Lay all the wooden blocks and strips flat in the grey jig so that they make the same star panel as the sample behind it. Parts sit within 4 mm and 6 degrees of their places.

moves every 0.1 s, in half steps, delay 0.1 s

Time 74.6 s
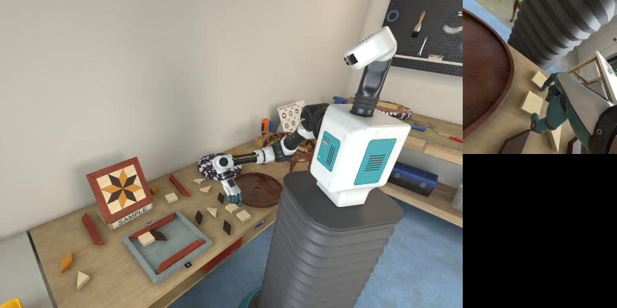C528 R516710502500600500568500427038t515510614i515583615m506544574r490540566l479539559e572638522

R497538495502498499500t501503496i501495493
R499514498t501505493
R502506499t501505494i501496494
Rt500504496i500496498
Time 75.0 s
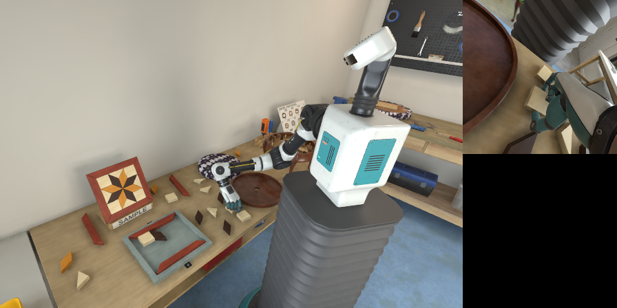C528 R515717501500600500569500427032t516514609i516579609m506544574r490540566l479539559e569643514

Rt500500502i500498500
Rt499502503i500495500m500500498r500500498l500500499
Rt500505502i501493499m500500497r500500497l500500497
Rm500500497
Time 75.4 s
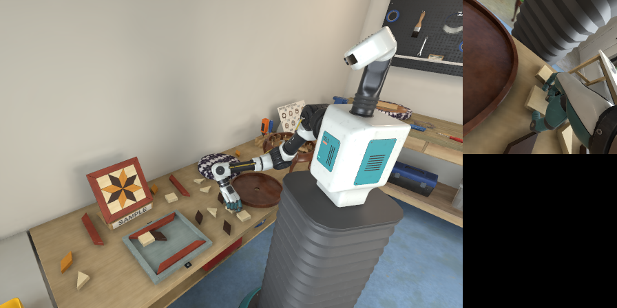C528 R515718501500600500569500427031t515514610i516577608m506544573r490540565l479539559e569643513

Rt501506499m500500497r500500497
Rt500506499m500500497r500500497l501501498
Rm500500497l501501498
Rm500500497r500500497l501501498
Rm500500497l500500498
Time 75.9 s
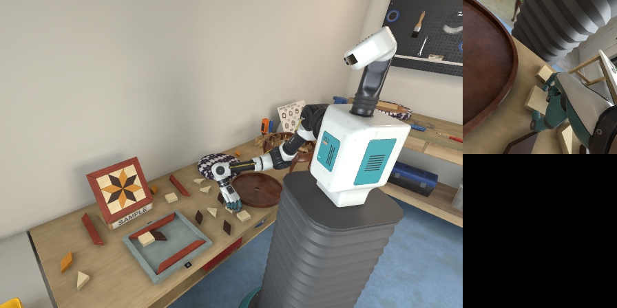C528 R515718501500600500569500427030t515515610i516577608m506544568r490540561l479540555e569643513

Rm500500497r500501497l500500498
hold
Rm500501497r500501498l500501498
R500486500
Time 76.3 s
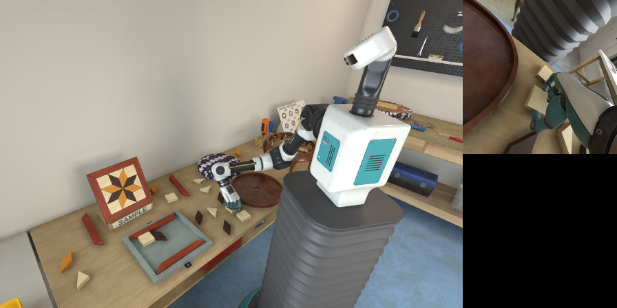C528 R515718501500600500569500427030t515515610i516577608m506544565r490541558l479540553e569643513

R500464500
R494448496500502500500r499501499l500501499
R486440489500508500500
R471450480500520500500
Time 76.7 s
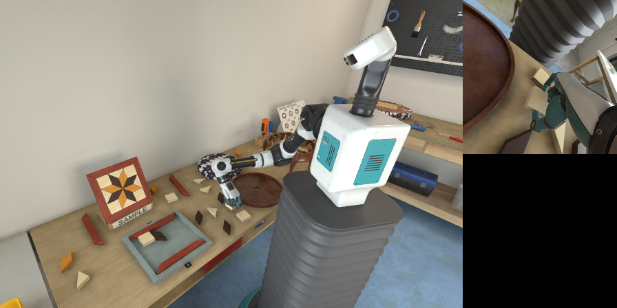C528 R514711501500600500568500427031t515515610i516577608m506545563r490542557l478542551e570641517

R454460473500530500500
R443476467500536500500
R437488463500540500500
R436496462500542500500
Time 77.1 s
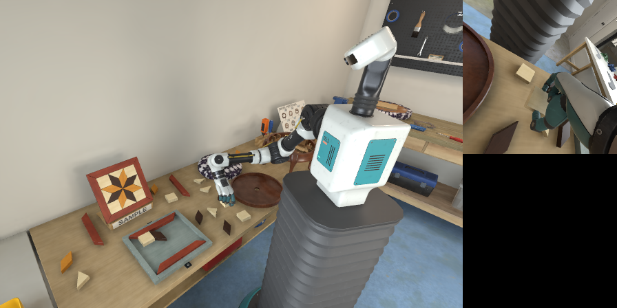C528 R505704496500600501552500415031t515515610i516577608m506545563r490542556l478542551e567639519

R435498460498542501500
R434496463498542501500
R434496463501542502500
R437496463501542502500
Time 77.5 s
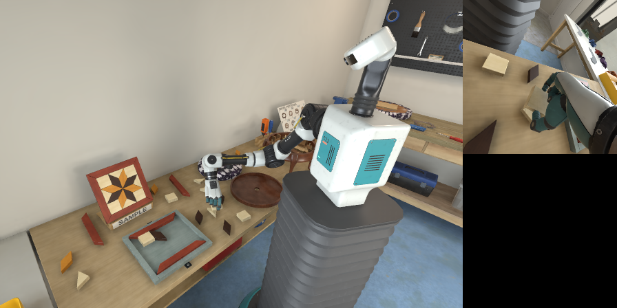C528 R492704489501600500525500403031t515515610i516577608m506545563r490542556l478542551e560641513

R436498462501542502500
R436496462500542500500
R436496462501542502500
R436496462501542502500
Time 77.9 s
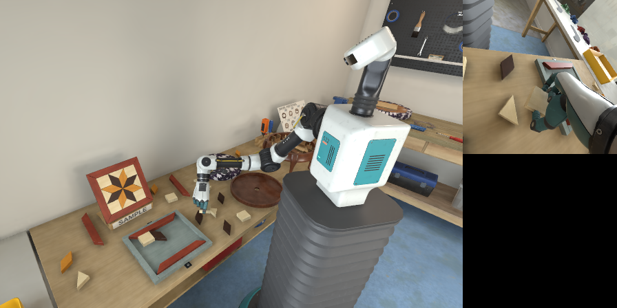C528 R479704482501600500497500400031t515515610i516577608m506545563r490542556l478542551e555643505

R436496462501542502500
R436496462501542502500
R436496462501542502500
R436496462501542502500
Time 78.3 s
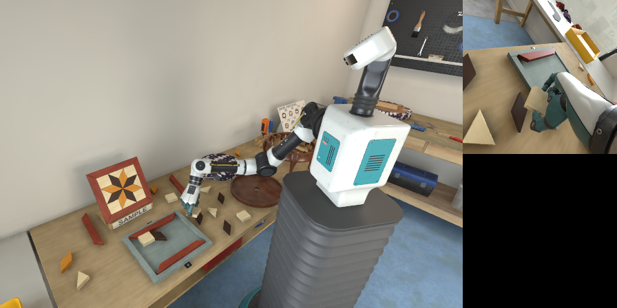C528 R466705475501600500469500405031t515515610i516577608m506545563r490542556l478542551e549644497

R436496462501542502500
R437498463501542502500
R437502463501542502500
R442508465501538502500
